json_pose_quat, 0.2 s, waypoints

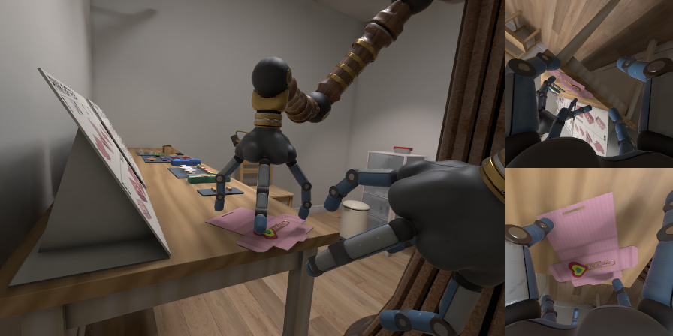R 609 -127 39, 0 -1 -100, -90 43 0, 168, tips 0 -95 179, 146 0 158, 0 93 179, -143 0 160. L 567 117 49, 8 -71 -70, -8 69 -72, 140, tips 0 80 179, 80 0 179, 0 -80 179, -80 0 179. Camera 841 352 211, -39 -91 -15, -92 38 7
{"right": {"position": [0.609, -0.127, 0.039], "rotation": [0.002, 0.533, -0.846, 0.002], "gripper": 0.168, "thumb": [0.000, -0.095, 0.179], "index": [0.146, 0.000, 0.158], "middle": [0.000, 0.093, 0.179], "ring": [-0.143, 0.000, 0.160]}, "left": {"position": [0.567, 0.117, 0.049], "rotation": [0.022, -0.052, 0.920, -0.387], "gripper": 0.140, "thumb": [0.000, 0.080, 0.179], "index": [0.080, 0.000, 0.179], "middle": [0.000, -0.080, 0.179], "ring": [-0.080, 0.000, 0.179]}}

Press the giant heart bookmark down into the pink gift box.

{"right": {"position": [0.614, -0.133, 0.040], "rotation": [0.002, 0.576, -0.817, 0.002], "gripper": 0.171, "thumb": [0.000, -0.096, 0.179], "index": [0.146, 0.000, 0.157], "middle": [0.000, 0.095, 0.179], "ring": [-0.147, 0.000, 0.157]}, "left": {"position": [0.567, 0.118, 0.049], "middle": [0.001, -0.080, 0.179], "ring": [-0.080, -0.001, 0.179]}}
